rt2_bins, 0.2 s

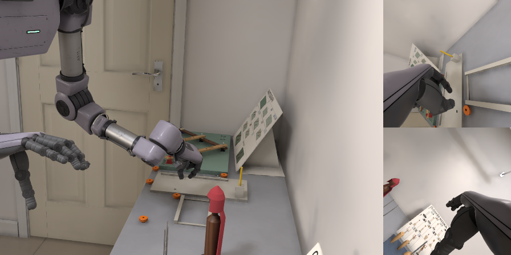R 351 -149 346, 70 8 -71, 60 48 64, 96, tips 15 -12 123, 26 105 124, 5 106 125, -16 106 122, -40 102 103. L 275 482 105, -32 27 -91, -51 -85 -7, 5, tips 15 -32 124, 22 -61 125, 5 -43 74, -11 -40 66, -27 -38 59. Base. Camera 873 -648 690, -44 84 -31, 88 48 6

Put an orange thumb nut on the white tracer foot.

0 128 128 128 128 128 128 0 128 128 128 128 128 128 128 128 128 128 128 128 128 128 128 119 131 132 128 128 128 241 128 128 128 128 128 128 128 128 128 128 128 128 128 128 128 128 128 128
